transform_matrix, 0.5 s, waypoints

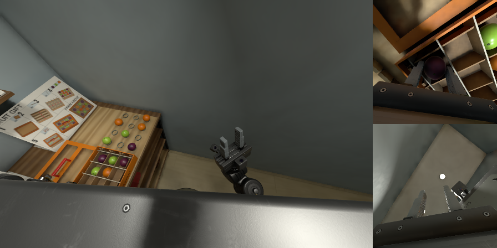R 285 -109 482, 18 30 94, -56 82 -15, 40. L 139 555 68, 0 0 -100, 58 -82 0, 49. Base. Camera 121 4 780, 56 3 -83, 5 -100 0
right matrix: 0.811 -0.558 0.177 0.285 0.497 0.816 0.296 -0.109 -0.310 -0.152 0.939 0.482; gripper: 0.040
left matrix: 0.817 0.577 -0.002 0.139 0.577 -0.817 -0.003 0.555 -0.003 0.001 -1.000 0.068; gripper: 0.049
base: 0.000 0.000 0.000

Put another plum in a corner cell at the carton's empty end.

right matrix: 0.811 -0.558 0.177 0.286 0.497 0.816 0.296 -0.109 -0.310 -0.152 0.939 0.482
left matrix: 0.822 0.570 -0.009 0.139 0.570 -0.822 0.000 0.555 -0.007 -0.005 -1.000 0.060; gripper: 0.041
